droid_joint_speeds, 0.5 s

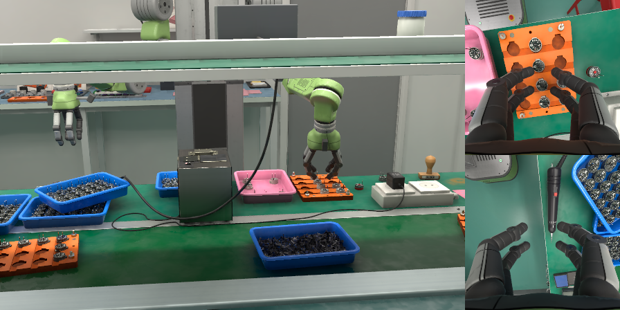R joints 35 -3 53 67 107 163 76, 433 -444 157, 0 1 -100, 100 -7 0, 47, tips 18 -31 146, 18 31 146, -18 31 146, -18 -31 146. L joints 10 31 28 29 127 130 22, 553 307 58, -29 5 -96, 17 99 0, 26, tips 18 21 147, 18 -21 147, -18 -22 147, -18 22 146. Torso joints 713. Base. Camera 1971 -67 525, -96 7 -27, 8 100 -1

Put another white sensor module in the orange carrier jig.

[0.00, 0.00, 0.00, 0.00, 0.00, 0.00, 0.00, 0.63, 0.000, 0.000, 0.000, 0.000, 0.000, 0.000, 0.000, 0.000, 0.000, 0.000, 0.000, 0.000, 0.00, 0.07, -0.17, 0.01, 0.10, -0.16, 0.11, 0.89, 0.000, -0.012, 0.000, 0.000, 0.013, 0.000, 0.000, 0.009, 0.000, 0.000, -0.008, 0.000, 0.000, 0.000, 0.000, 0.000]
